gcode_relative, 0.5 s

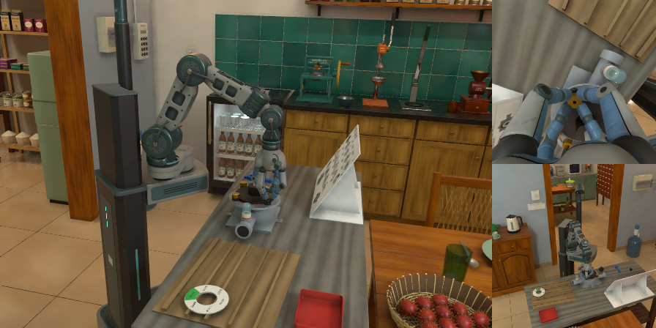R 207 -393 132, 0 -1 -100, -33 94 0, 19, tips 0 -18 157, 20 0 157, 0 20 157, -19 0 157. Base. Camera -637 -1403 705, 56 76 -34, 81 -58 3

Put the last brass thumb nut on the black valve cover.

G91 G1 X-0.4 Y0.8 Z-3.4 A0.0 B0.0 C0.0 S4.6
